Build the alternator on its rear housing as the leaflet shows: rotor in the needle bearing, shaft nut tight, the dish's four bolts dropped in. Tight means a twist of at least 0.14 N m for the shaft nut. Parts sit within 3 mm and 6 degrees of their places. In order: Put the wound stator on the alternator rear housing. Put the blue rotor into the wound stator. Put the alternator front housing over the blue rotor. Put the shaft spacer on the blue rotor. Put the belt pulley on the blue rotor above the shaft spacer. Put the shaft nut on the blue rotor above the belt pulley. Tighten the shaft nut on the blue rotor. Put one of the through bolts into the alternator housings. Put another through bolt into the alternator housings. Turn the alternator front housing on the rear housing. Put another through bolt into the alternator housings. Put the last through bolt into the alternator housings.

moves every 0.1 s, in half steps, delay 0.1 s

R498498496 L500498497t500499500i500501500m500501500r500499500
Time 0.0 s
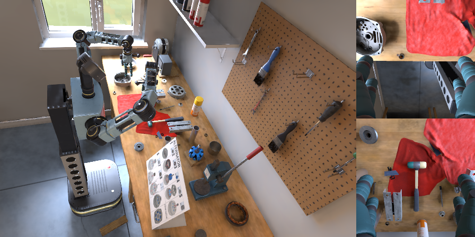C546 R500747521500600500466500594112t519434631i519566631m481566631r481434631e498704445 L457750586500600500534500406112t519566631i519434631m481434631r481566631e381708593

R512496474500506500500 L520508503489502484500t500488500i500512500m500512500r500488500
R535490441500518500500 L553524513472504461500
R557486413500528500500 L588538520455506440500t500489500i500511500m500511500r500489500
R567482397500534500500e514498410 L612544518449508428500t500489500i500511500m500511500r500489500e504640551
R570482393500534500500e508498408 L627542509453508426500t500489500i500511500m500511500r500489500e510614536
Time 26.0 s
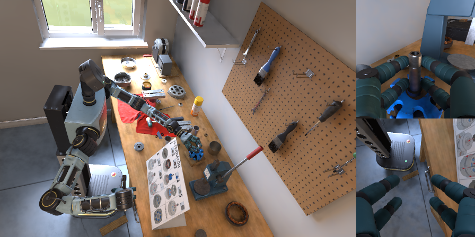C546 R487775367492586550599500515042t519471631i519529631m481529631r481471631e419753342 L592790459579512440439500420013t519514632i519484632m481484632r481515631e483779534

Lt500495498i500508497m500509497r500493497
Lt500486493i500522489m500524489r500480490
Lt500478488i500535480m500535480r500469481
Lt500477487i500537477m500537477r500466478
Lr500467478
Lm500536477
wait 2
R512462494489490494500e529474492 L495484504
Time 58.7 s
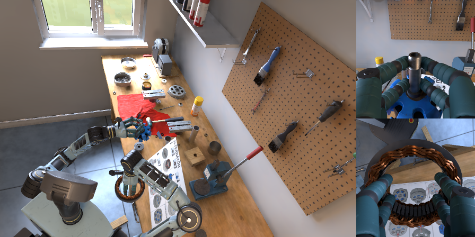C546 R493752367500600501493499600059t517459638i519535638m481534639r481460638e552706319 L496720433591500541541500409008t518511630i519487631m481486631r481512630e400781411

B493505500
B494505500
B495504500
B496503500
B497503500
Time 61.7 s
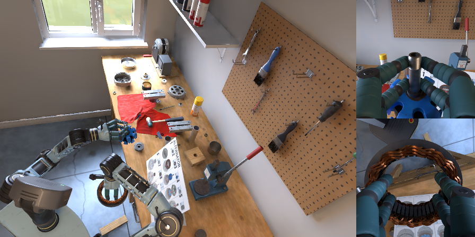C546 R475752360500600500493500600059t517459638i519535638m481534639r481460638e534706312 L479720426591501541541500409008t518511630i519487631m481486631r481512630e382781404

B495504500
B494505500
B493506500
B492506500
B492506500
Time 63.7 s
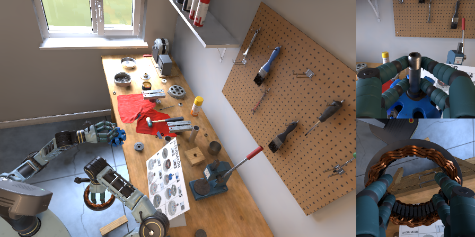C546 R462752355500600500493500600059t517459638i519535638m481534639r481460638e520706307 L465720421591501541541500409008t518511630i519487631m481486631r481512630e369781399

B494505500
B494505500
B493506500
B492506500
B492506500
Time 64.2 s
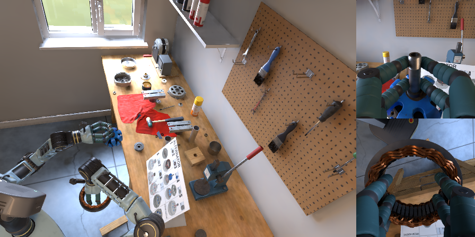C546 R457752354500600500493499600059t517459638i519535638m481534639r481460638e517706305 L461720420591500541541500409008t518511630i519487631m481486631r481512630e365781397

B492506500
B492507500
B492507500
B493506500
B494505500
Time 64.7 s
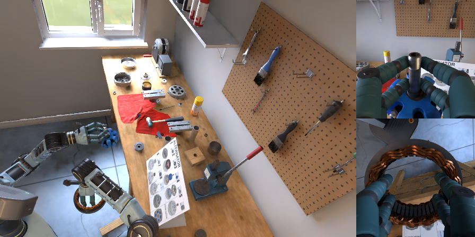C546 R452752352500600501493499600059t517459638i519535638m481534639r481460638e511706304 L455720418591500541541500409008t518511630i519487631m481486631r481512630e360781395

B495504500
B495503500
B496503500
hold
hold
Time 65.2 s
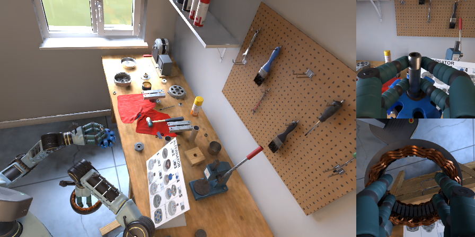C546 R449752351500600500493499600059t517459638i519535638m481534639r481460638e508706302 L453720417591500541541500409008t518511630i519487631m481486631r481512630e356781394

B499501500
B498501500
B497502500
B496503500
B495505500
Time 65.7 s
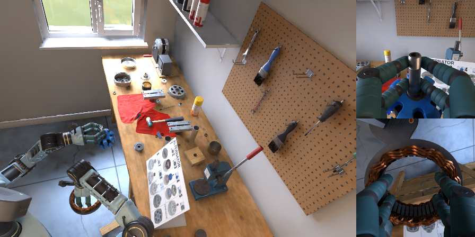C546 R448752350500600500493500600059t517459638i519535638m481534639r481460638e507706302 L452720416591500541541500409008t518511630i519487631m481486631r481512630e355781394

B494505500
B493506500
B492506500
B492506500
B492506500
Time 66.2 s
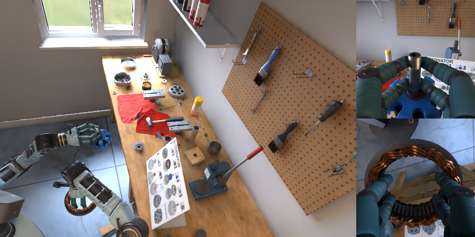C546 R444752349500600500493500600059t517459638i519535638m481534639r481460638e503706300 L447720415591500541541500409008t518511630i519487631m481486631r481512630e351781392

B492507500
B492507500
B493506500
B493505500
B494505500
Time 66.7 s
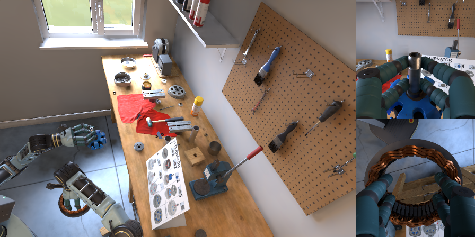C546 R439752347500600500493500600059t517459638i519535638m481534639r481460638e498706299 L442720413591500541541500409008t518511630i519487631m481486631r481512630e346781391

B495504500
B496503500
B497502500
B498502500
hold
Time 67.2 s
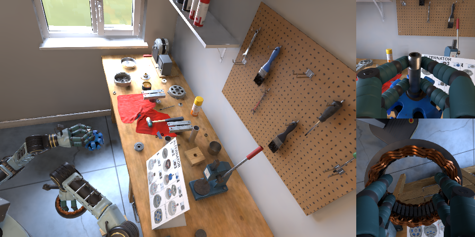C546 R436752346500600500493500600059t517459638i519535638m481534639r481460638e495706298 L439720412591500541541500409008t518511630i519487631m481486631r481512630e343781389

B498501500
B497502500
B495504500
B494505500
B493506500
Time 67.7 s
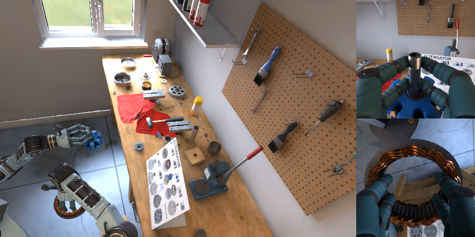C546 R434752345500600500493500600059t517459638i519535638m481534639r481460638e493706297 L438720411591500541541500409008t518511630i519487631m481486631r481512630e341781389

B493506500
B493506500
B494505500
B495504500
B497502500
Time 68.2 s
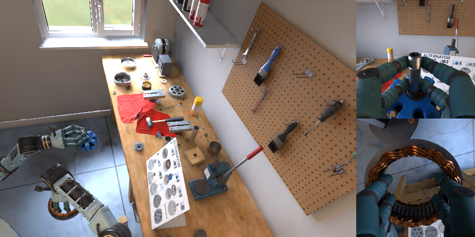C546 R430752344500600500493500600059t517459638i519535638m481534639r481460638e489706295 L433720410591500541541500409008t518511630i519487631m481486631r481512630e337781387

hold
hold
B501501500
hold
B502501501
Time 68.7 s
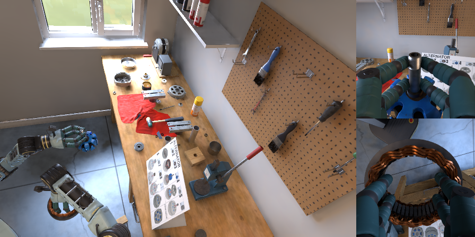C546 R429752344500600500493499600059t517459638i519535638m481534639r481460638e488706295 L433720410591501541541500409008t518511630i519487631m481486631r481512630e336781387

B503502501
B503503501
B503503500
B504503501
B505503501
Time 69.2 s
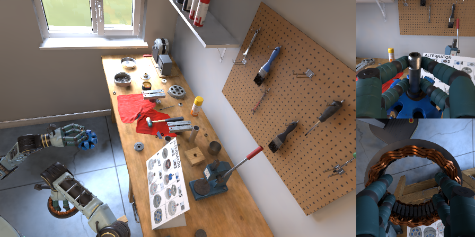C546 R429752346500600500493500600059t517459638i519535638m481534639r481460638e488706297 L432720412591500541541500409008t518511630i519487631m481486631r481512630e335781389

B505504501
B506504501
B506504501
B506505501
B506505502
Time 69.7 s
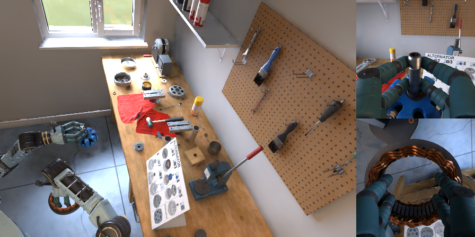C546 R428752350500600500493500600059t517459638i519535638m481534639r481460638e487706301 L431720416591500542542500409008t518511630i519487631m481486631r481512630e335781392

B507505502
B508506502
B508506501
B508506501
B508506502
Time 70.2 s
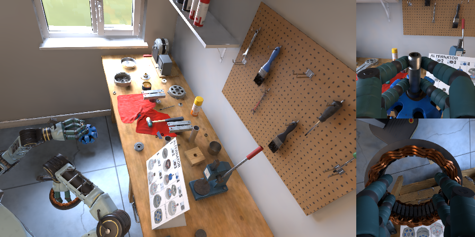C546 R427752355500600500492500600059t517459638i519535638m481534639r481460638e487706306 L430720421591500542542500409008t518511630i519487631m481486631r481512630e334781396

B508507502
B509507502
B509506502
B509506502
B509507502
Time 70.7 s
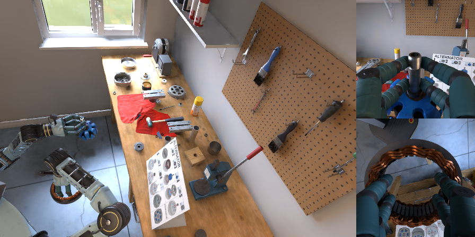C546 R426752361500600500491500600059t517459638i519535638m481534639r481460638e486706313 L428720427590500543543500410008t518511630i519487631m481486631r481512630e332781402

B509507501
B509507502
B509507502
B509506502
B508506502
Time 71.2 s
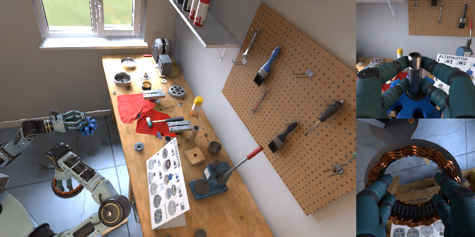C546 R425752367500600500491500600059t517459638i519535638m481534639r481460638e485706320 L426720433590500544544500410008t518511630i519487631m481486631r481512630e331781408

B508506502
B508507501
B508506501
B508506502
B508506502
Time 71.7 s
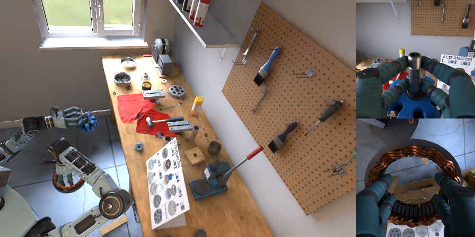C546 R424752373500600500490500599059t517459638i519535638m481534639r481460638e484706326 L425720439590500544544500410008t518511630i519487631m481486631r481512630e329781413

B508506501
B507505501
R498490493 B506505502
B506505502
B506504501
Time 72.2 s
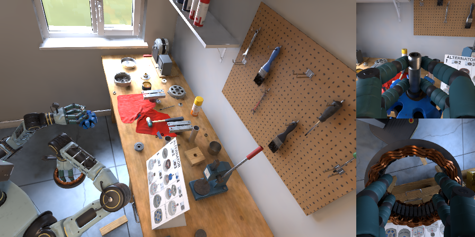C546 R423752378500600500489500599059t517459638i519535638m481534639r481460638e483706331 L424720444589500545545500411008t518511630i519487631m481486631r481512630e328781417

B506504501
B505504501
B504503501
B504503501
B504503501
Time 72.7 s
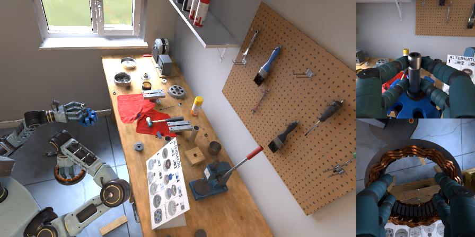C546 R422752382500600500489500599059t517459638i519535638m481534639r481460638e483706335 L423720448589500545545500411008t518511630i519487631m481486631r481512630e327781421

B503502500
B502501500
B502501500
hold
hold
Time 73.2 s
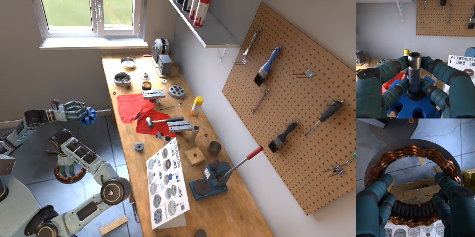C546 R422752383500600500489500599059t517459638i519535638m481534639r481460638e483706337 L422720449589500545545500411008t518511630i519487631m481486631r481512630e327781422

hold
B500501501
B501501501
B502501500
B502502500
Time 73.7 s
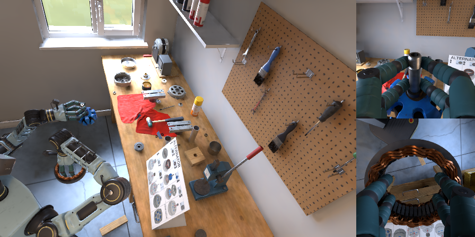C546 R422752384500600501489499599059t517459638i519535638m481534639r481460638e482706338 L422720449589500545545500411008t518511630i519487631m481486631r481512630e327781423

B503503501
B503503501
B504502501
B504503501
B505504501
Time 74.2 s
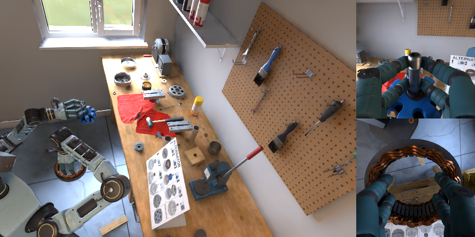C546 R421752386500600500488500599059t517459638i519535638m481534639r481460638e482706340 L421720452589500546546500411008t518511630i519487631m481486631r481512630e326781425

B505504501
B506504501
B506505501
B507505501
B507505501
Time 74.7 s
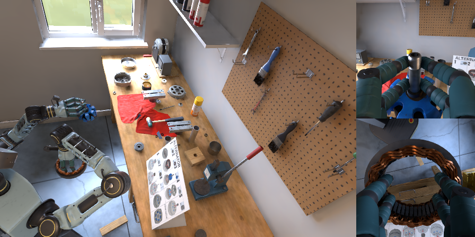C546 R420752390500600500488500599059t517459638i519535638m481534639r481460638e481706344 L420720456589500546546500411008t518511630i519487631m481486631r481512630e325781428

B507505502
B507506502
B508506502
B508506501
B508506502
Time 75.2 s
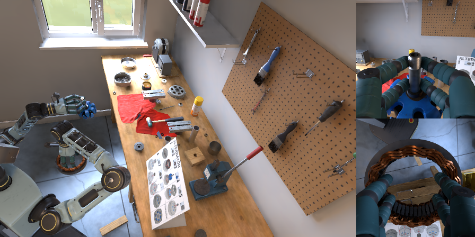C546 R419752395500600501487499599059t517459638i519535638m481534639r481460638e481706350 L419720461589500546546500411008t518511630i519487631m481486631r481512630e324781433

B509506502
B509507502
B509507502
B509507502
B509506502
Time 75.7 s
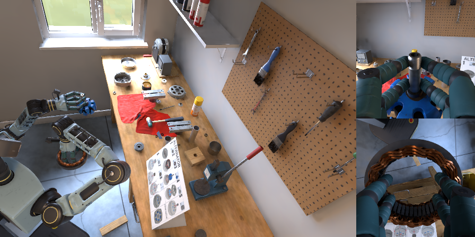C546 R418752401500600500487500599059t517459638i519535638m481534639r481460638e480706356 L417720467588500547547500412008t518511630i519487631m481486631r481512630e322781438

B509507501
B509507502
B509507502
B508506502
B508506501
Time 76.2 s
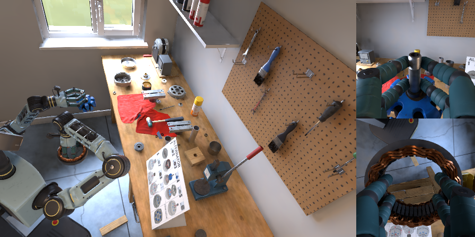C546 R416752408500600500486500599059t517459638i519535638m481534639r481460638e478706363 L415720473588500548548500412008t518511630i519487631m481486631r481512630e320781444

B508506502
B509506502
B508506502
B508506501
B507506501
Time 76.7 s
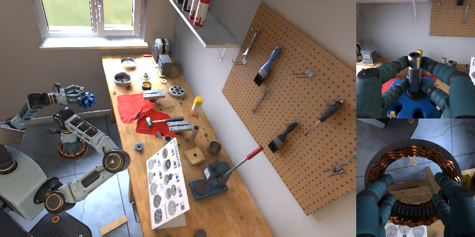C546 R415752413500600500485500599059t517459638i519535638m481534639r481460638e477706369 L413720479588501548548500412008t518511630i519487631m481486631r481512630e319781449

B507506502
B507505502
B506504501
B506504501
B506504501
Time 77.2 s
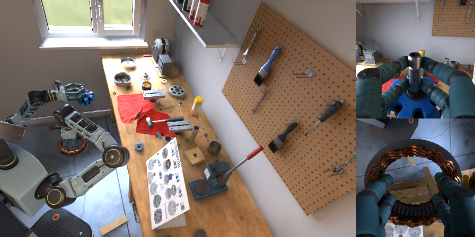C546 R414752418500600500485500599059t517459638i519535638m481534639r481460638e476706374 L412720484587500549549500413008t518511630i519487631m481486631r481512630e318781453

B505504501
B504504501
B504503501
B504502501
B503502501
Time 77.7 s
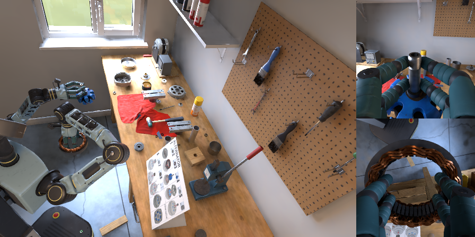C546 R413752421500600500485500599059t517459638i519535638m481534639r481460638e476706378 L410720487587500549549500413008t518511630i519487631m481486631r481512630e317781456

B502502500
B502502500
hold
hold
hold
